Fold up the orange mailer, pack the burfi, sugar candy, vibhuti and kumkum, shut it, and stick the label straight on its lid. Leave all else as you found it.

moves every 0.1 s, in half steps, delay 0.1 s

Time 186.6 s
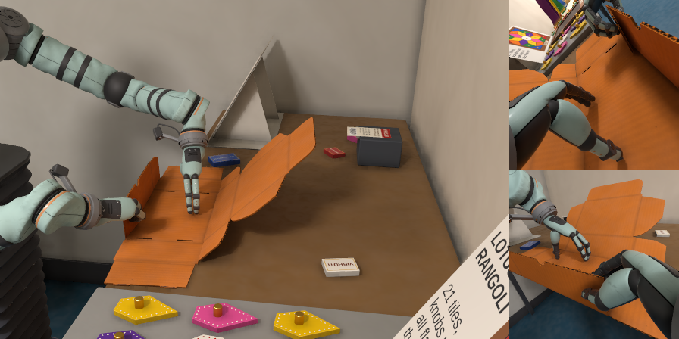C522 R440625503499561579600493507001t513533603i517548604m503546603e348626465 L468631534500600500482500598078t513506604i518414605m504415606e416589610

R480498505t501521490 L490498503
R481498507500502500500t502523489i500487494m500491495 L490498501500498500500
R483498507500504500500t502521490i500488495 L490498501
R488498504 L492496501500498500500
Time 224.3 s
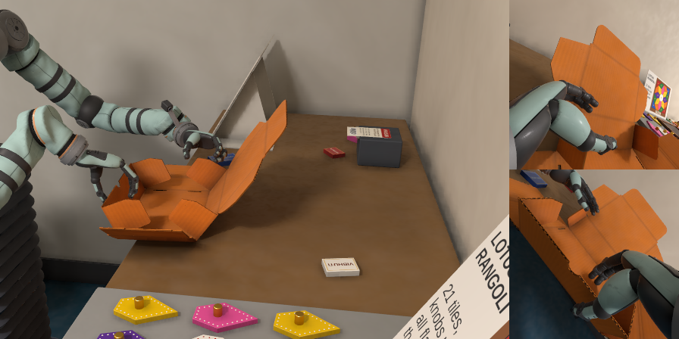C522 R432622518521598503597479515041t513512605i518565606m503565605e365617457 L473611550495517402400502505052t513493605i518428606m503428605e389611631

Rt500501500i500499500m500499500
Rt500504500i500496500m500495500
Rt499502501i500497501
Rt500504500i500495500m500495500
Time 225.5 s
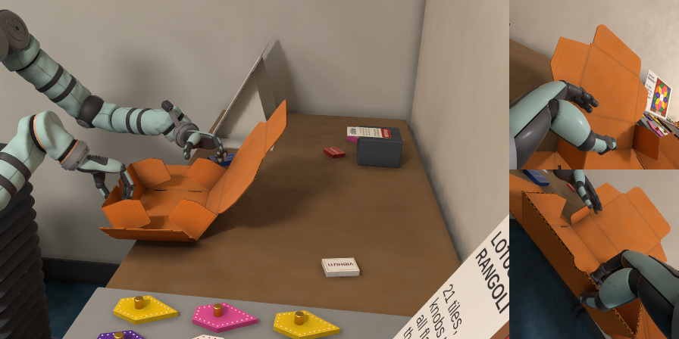C522 R433623518520598503597479515007t513528605i518548606m503549605e364616456 L473611550495517402400502505052t513493605i518428606m503428605e389610631

Rt500505500m500495500
Rt500507498i499493498m500498499
Rt502522490i498484493m500495497
Rt505535479i497476486m501491494
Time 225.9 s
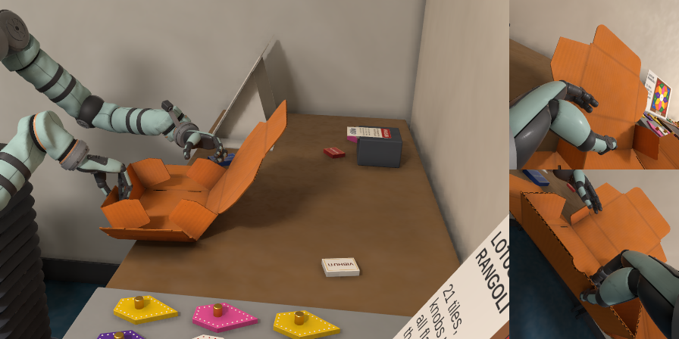C522 R433623518520598503597479515001t513531605i518544606m503544605e364616456 L473611550495517402400502505052t513493605i518428606m503428605e389610631

Rt505537475i497473483m501490493
R502496500t505537476i496471482m501490494 L490500499
R510494499i496471483 L476504501499500496500
R516492498t504536477m501491495 L466506501
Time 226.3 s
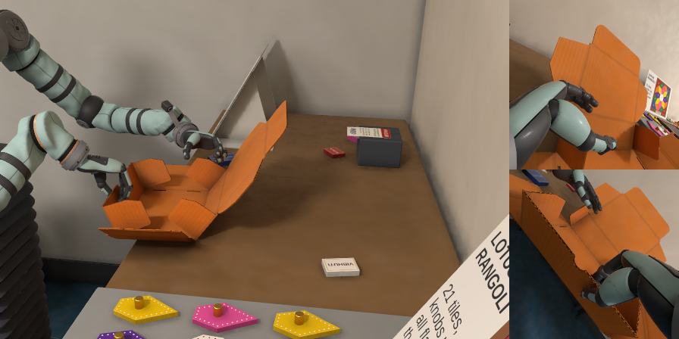C522 R433623518521598503597479515000t514534604i518544606m503542603e364616456 L473612550495517402400502505052t513493605i518428606m503428605e388611632

R518490499 L464504501
R514492500 L466500501
L466500501
L464502501
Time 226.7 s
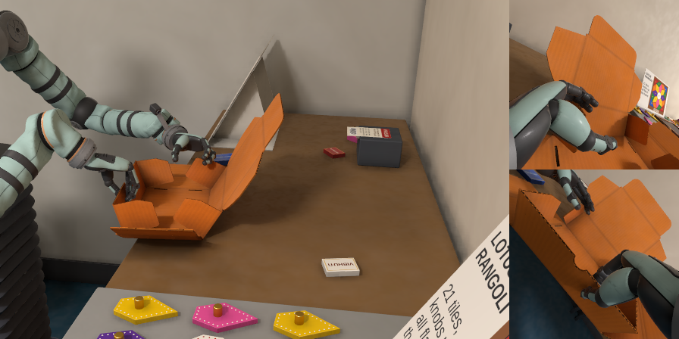C522 R437622518520598503597479515000t514533604i518543606m506542604e367615457 L466613550496517402400503505052t513493605i518428606m504428605e383613635

L464504501
L466508501
L468510501
L476510499499500494500
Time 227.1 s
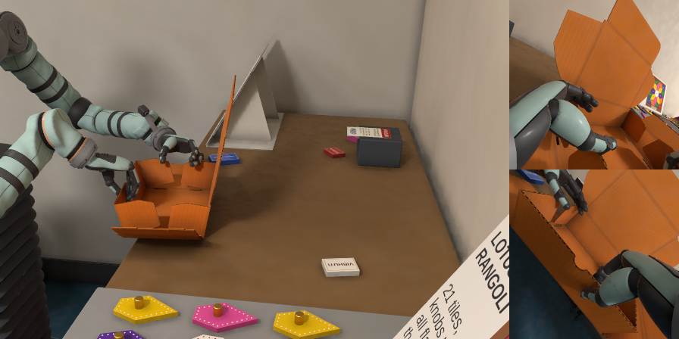C522 R437622518520598503597479515000t514533604i518543606m506542604e367615457 L459615551496517402400504505052t513493605i518428606m504428605e378614638

L486510498500500486500
L494508499500500486500m499501500
L496506499499500492500t494504500
Lt492505499
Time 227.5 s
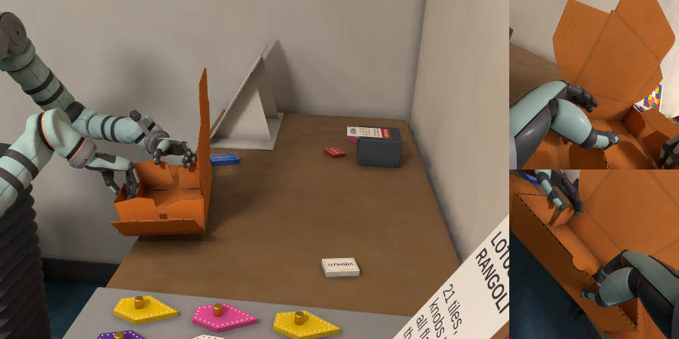C522 R437622518521598503597479515000t514533604i518543606m506542604e367615457 L456616551497517402401511505049t519490605i518428606m504429605e373617636

Lt490506499
Rt504537476i496473484m498489494 Lt489507499m498499500
Lt488507499
Lt487507498
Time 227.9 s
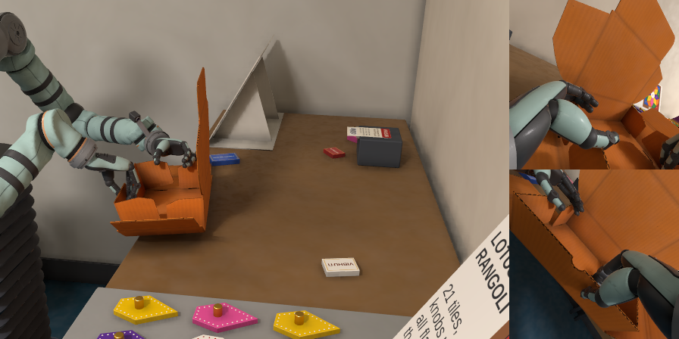C522 R437622518521598503597479515000t514533604i518543606m506542604e367615457 L455616551497517401401512505048t518490605i518428606m504429605e373617636

R502496498 Lt487507498
R504494499 Lt486508498m498498500
R506494499 Lt486509498
R508496499 Lt486509498
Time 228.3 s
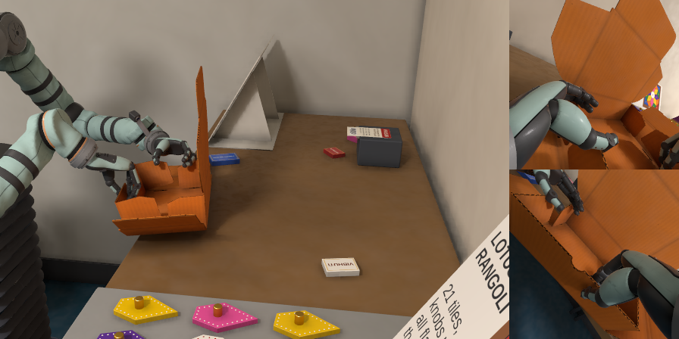C522 R437622518521598503597479515000t514533604i518543606m504542604e368615457 L455616551497517402401512505049t516491605i518428606m504429605e373617636

R506496499t502521491i498485493m500495497 Lt486508498m497498500
Rt501500500i500501500m500499500 Lt486507497m497498500
Rt500499500m500501500 Lt496499500i500502500m499501500
Rt500499500i500502501m500502500 Lt499489500i500507500m500503500
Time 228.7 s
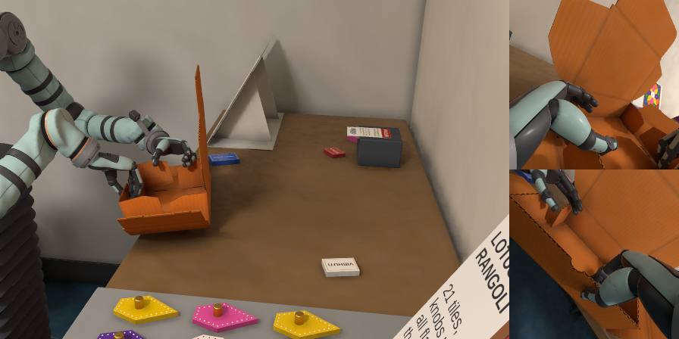C522 R438622518521598503597479515000t514532605i518543606m504543604e368614457 L455615551497517402401512505053t513494605i518428606m504429605e373617636

Rt500499499i500502500 Lt506478499i500513499m501507499
R498496500t500499499i500503500m500503500 L498496498t505476497i500514498m500508499
Rt500493499i500510499m500509500 Lt503489498i500505499m500503499
Rt500486500i500514500m500515501 Lt501502500i500497500m500499500
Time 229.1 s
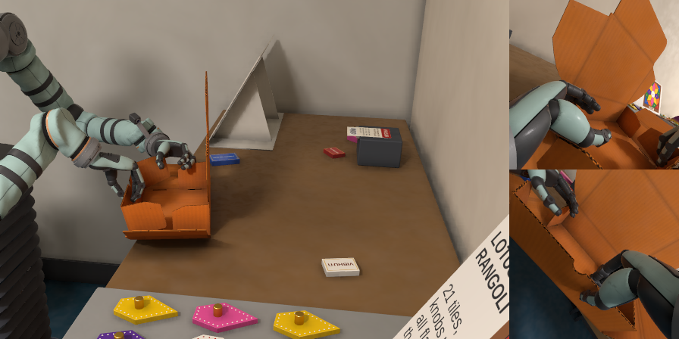C522 R439622518520598503597479515003t513529604i518546606m504545604e368614457 L455617551497517402401512505027t512477603i518440605m504434605e372618635

Rt500483500i500516500m499516501 Lt500512502i500491501m500496501
Rt499490500i500511500m499512501 Lt499514502i500491501m499496501
Rt499496500 Lt499511501i500493501
hold
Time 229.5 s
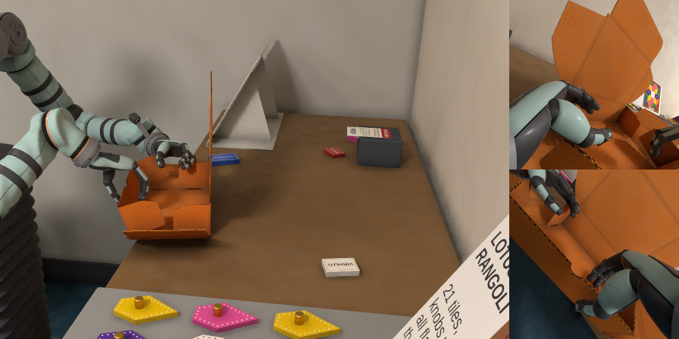C522 R439622518520598503597479515035t513514604i518562606m504562605e368614457 L455617551497517401401512505037t513483604i518434605m504431605e372618635

Li500498500m500499500
Lt500503500m500499500
Li500499500
Li500499500m499499500
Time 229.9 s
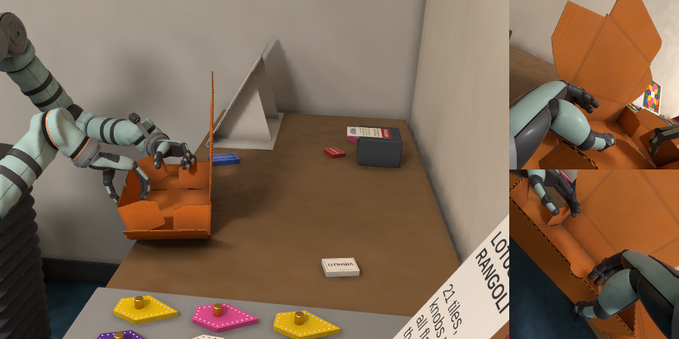C522 R439622518520598503597479515037t513514604i518564606m503564605e368614457 L455617551497517401401512505046t513489605i518431606m504430605e372618635

R496474501 Lt500502500
R494432499 Li500499500
R494428499
R496462501
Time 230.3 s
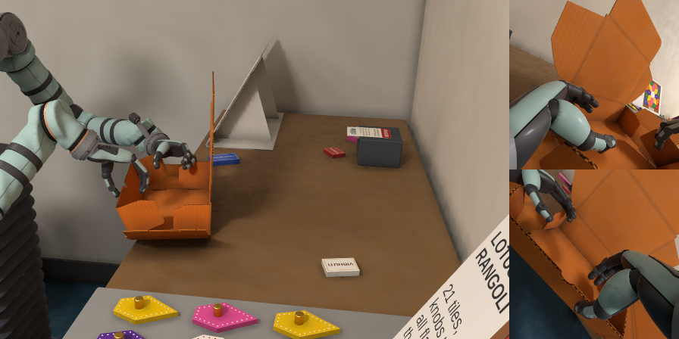C522 R438615518521598503597479515037t512514604i518564606m503564605e371614459 L455617551497517401401512505049t513491605i518430606m504429605e372618635

hold
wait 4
R498496498
hold
hold
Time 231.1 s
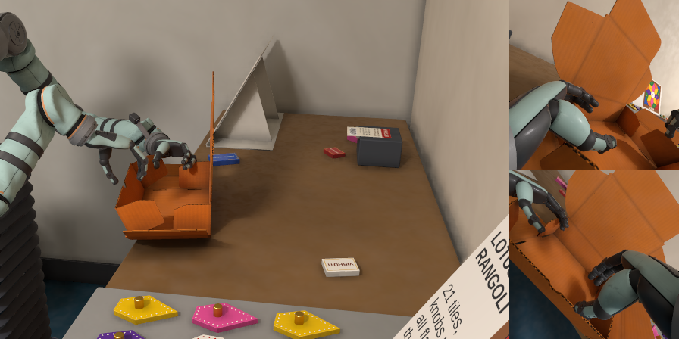C522 R438610518520598503597479515037t512514604i518564606m503564605e373613461 L455617551497517401401512505050t513492605i518429606m504429605e372618635

hold
R485498524503498492500t500501500e498502500 L498494500497500510500
R473500548504496483500 L500490500495500521500
R467500555503494481500 L500488500493500523500
R471504555503494481500 L500486500492500525500
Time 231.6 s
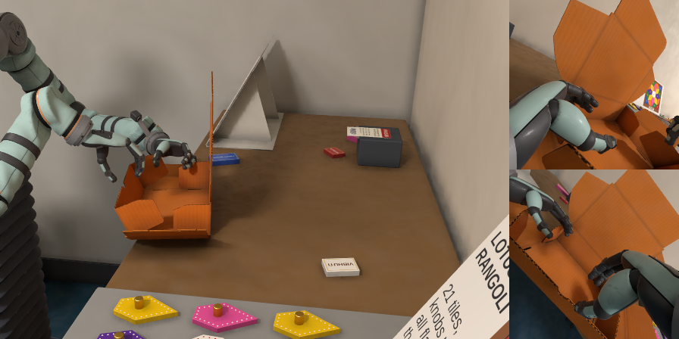C522 R435611523526596505595473516037t513515604i518564606m503564605e372614462 L456616551496515401400505505050t513492605i518429606m504429605e374616638

R484520547502496486500 L500486500492502525500
R497538533503496492500i500498500 L502488500493502523500t500502500i500499500m500499500
R510548517501498496500i500499500m500499500e498496484
R517550506e501492482 L498496498499500504500m499499500
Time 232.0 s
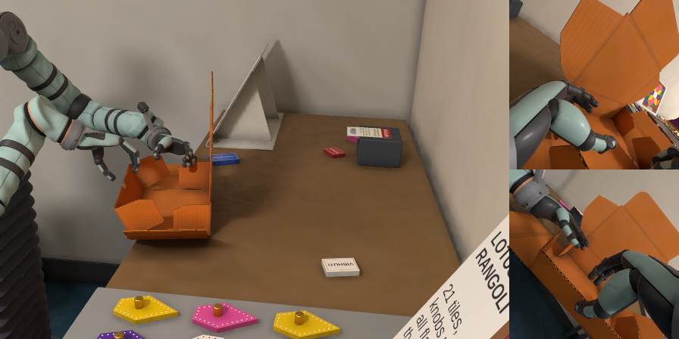C522 R432615533536593507591463519036t513515604i518564606m503564605e369617464 L456614551493508401401487506050t513492605i518429606m504429605e378611641

R512530500 L498496498m499498500
R504508497
Lm498499500
Rt500503500i500496500m500497500
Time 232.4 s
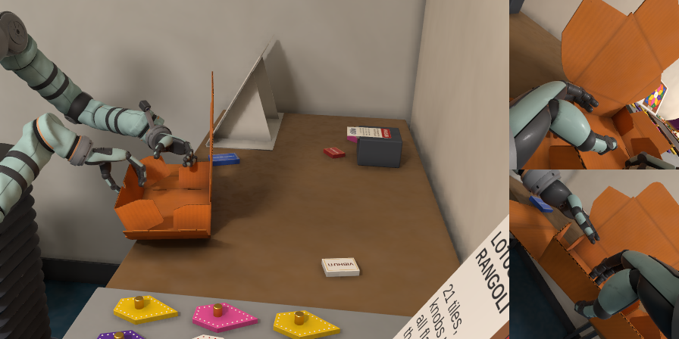C522 R435623534537593507591462519035t513515604i518563606m503563605e369616462 L456613551493508401401485506052t513493605i518428606m504428605e378611642

Rt500505500i500494500m500495500
Ri500494500m500495500
Rt500504500i500494500m500495500
Rt500504500i500494500m500495500
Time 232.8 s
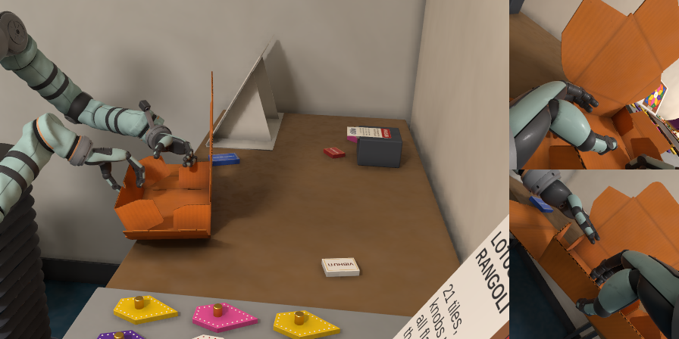C522 R435623534537593507591462519026t513519604i518557606m503558605e369616462 L456613551493508401401486506053t513494605i518428606m503428605e378611642

Rt500504500i500494500m500495500
Rt500504500i500494500m500495500
Rt500504500i500493500m500495500
Rt500504500i500493500m500495500
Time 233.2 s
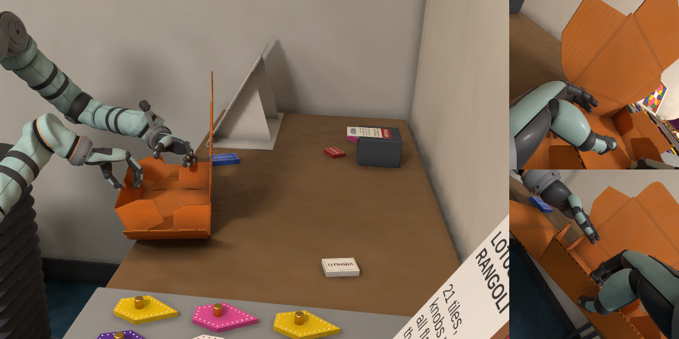C522 R435623534537593507591462519015t513523604i518550606m503552605e369616462 L456613551493508401401486506052t513494605i518428606m503428605e378611642

Rt500504500i500493499m500495500
Rt500505500m500494500
Rt500505500m500494500
Rt500505500m500495500
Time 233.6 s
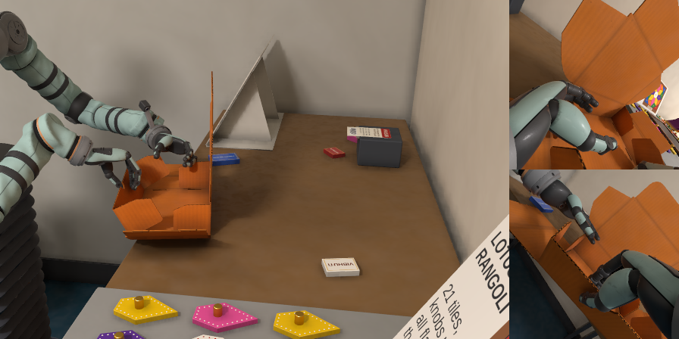C522 R435623534537593507591462519003t513528605i518543605m503546606e369616462 L456613551493508401401486506052t513494605i518428606m503428605e378611642

Rt500507497i499495498m500498498
Rt502521491i498485493m500495496
Rt504533481i497477486m501491493
Rt505535479i497475484m501490494
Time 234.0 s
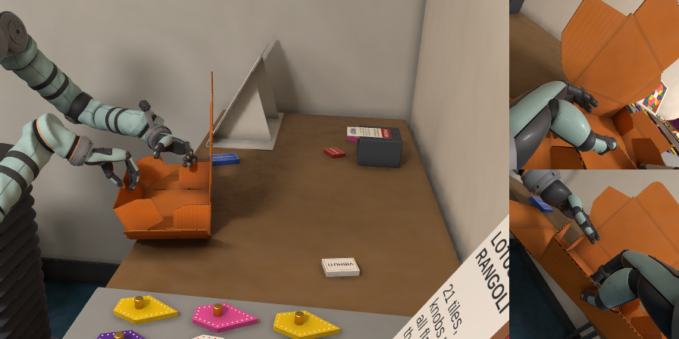C522 R435623534537593507591462519000t513531604i518542605m503542604e369616462 L456613551493508401401486506052t513494605i518428606m503428605e378611642

Ri497474484
Rt505534479
hold
R500496498500500502500
R504494499498500512500
R510494501495500525500
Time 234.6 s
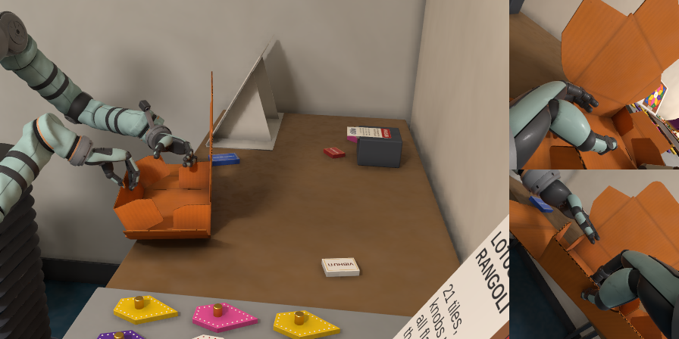C522 R435623534536593508591463519000t513532603i518542605m503541603e369616462 L456613551493508401401486506052t513494605i518428606m503428605e378611642

R514494502492500531500
R512492502492500531500
R512492502492500531500
R514494500492500531500e535482535
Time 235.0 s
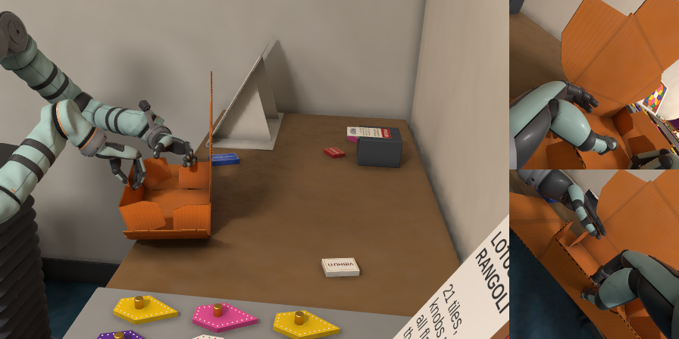C522 R437622534516599503597484520000t514532604i518542605m503541603e375614469 L456613551493508401401486506052t513494605i518428606m503428605e378611642

R514494500492500531500e544470522
R512494500494500529500e544464514
R506494501497500519500e529474506
hold
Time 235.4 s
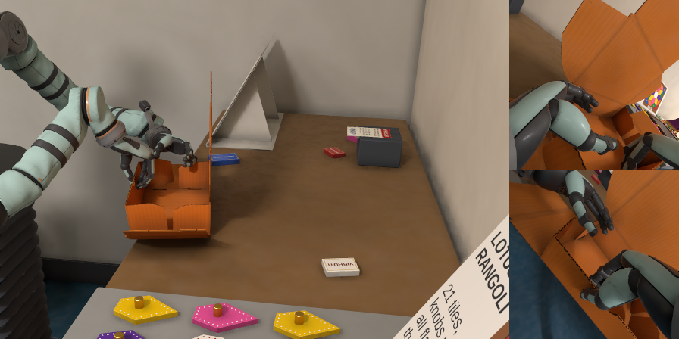C522 R440622535493600498598508520000t514532604i518542605m503540603e383609475 L456613551493508401401486506052t513494605i518428606m503428605e378611642

hold
R498498498
L498498498500500500500
L496502501501506494500
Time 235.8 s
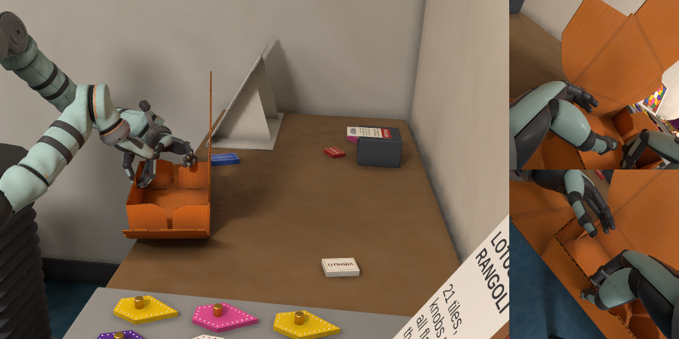C522 R440622535490599498597510520000t514532604i518542605m503540603e384607475 L456613551493508401401486506052t513494605i518428606m503428605e378611642

Rt503534479i497474483m501492496 L496504503502512486500m500499500
L497504505501514482500
L494504503499514482500
L494506501501510478500m499499500
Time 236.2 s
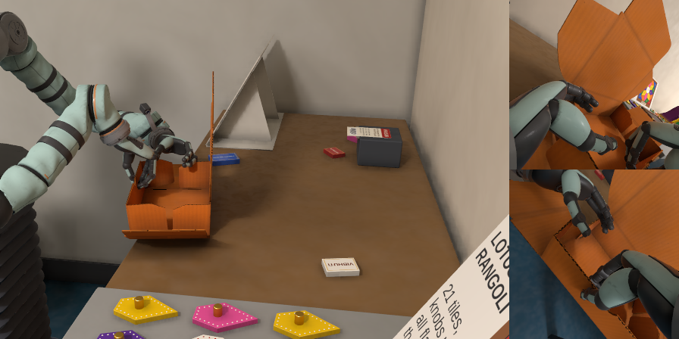C522 R440622535490599498597510520000t514532604i518541605m504540604e384608475 L455615552486510402401496514053t513494605i518428606m504428605e377613639

L494508499502504473500
R498496498 L496504499499500482500
L498500498499498494500
L499500496500492500500
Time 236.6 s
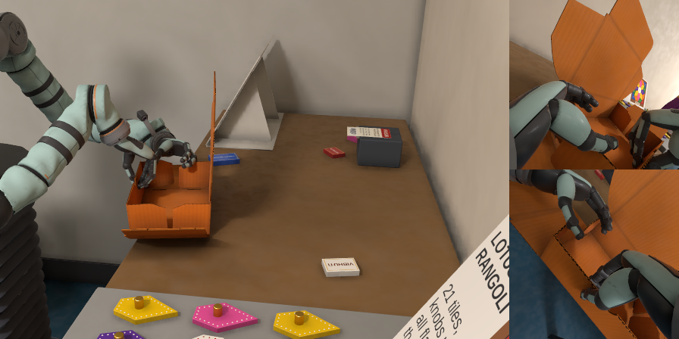C522 R440622535490599498597510520000t514532604i518541605m504540604e384608475 L455616553485513402402510516053t514494605i518428606m503427605e374618633

L499500492500486500500
L499500490500482500500t498500500m499501500
L499498490500482500500t497500500
L497498494500488500500
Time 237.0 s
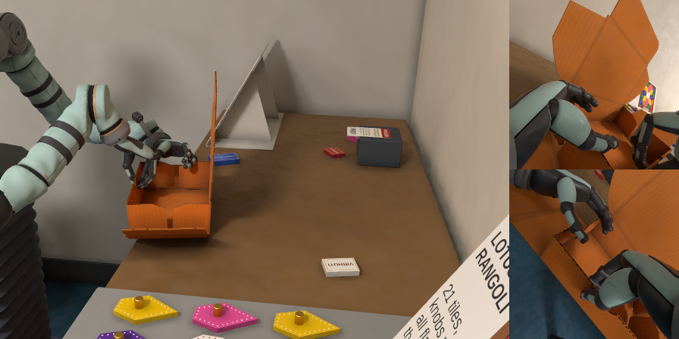C522 R440622535490599498597510520000t514532604i518541605m504540604e384607475 L455616551495513401401510506052t514493605i518428606m504427605e372619634

hold
Lt497500499
Lt497501499
Rt501527487i498480489m500494497
Rt500510497i499493497m500498499 L498500498500500498500t496502500
